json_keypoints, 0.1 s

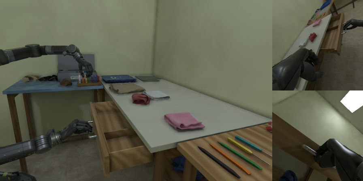R 573 -173 719, 94 1 -35, 35 1 94, 0, tips 16 44 123, 21 53 126, 5 47 123, -12 48 121, -27 58 109. L 602 267 927, 5 -7 -100, -64 77 -9, 25, tips 15 -27 124, 21 -67 125, 4 -67 125, -12 -67 122, -28 -69 109. Base. Camera 498 -939 1139, 39 88 -26, 92 -39 4
{"right": {"points": [460.3, -174.1, 761.0, 569.3, -173.3, 709.9, 576.3, -173.1, 728.7], "thumb": [16.4, 44.4, 122.7], "index": [21.0, 52.7, 126.1], "middle": [5.3, 47.0, 123.4], "ring": [-11.8, 47.7, 120.8], "little": [-27.0, 58.3, 109.3]}, "left": {"points": [595.5, 276.1, 1046.8, 587.6, 284.6, 925.3, 616.2, 250.1, 929.3], "thumb": [14.9, -26.9, 124.1], "index": [21.4, -67.0, 125.1], "middle": [4.0, -66.8, 125.5], "ring": [-12.2, -66.9, 121.8], "little": [-27.8, -69.0, 109.1]}, "base": [0.0, 0.0, 0.000]}

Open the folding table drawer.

{"right": {"points": [440.5, -175.6, 762.0, 549.6, -175.7, 711.0, 556.5, -175.5, 729.7], "thumb": [18.8, 71.1, 108.3], "index": [18.7, 32.1, 116.9], "middle": [5.2, 42.4, 120.9], "ring": [-11.5, 45.8, 120.0], "little": [-27.1, 56.9, 109.0]}, "left": {"points": [595.5, 275.9, 1046.9, 587.5, 284.6, 925.4, 616.3, 249.8, 929.5], "thumb": [14.9, -26.8, 124.1], "middle": [3.9, -67.0, 125.6], "ring": [-12.2, -67.0, 121.8], "little": [-27.7, -68.9, 109.0]}, "base": [0.1, -0.2, 0.000]}
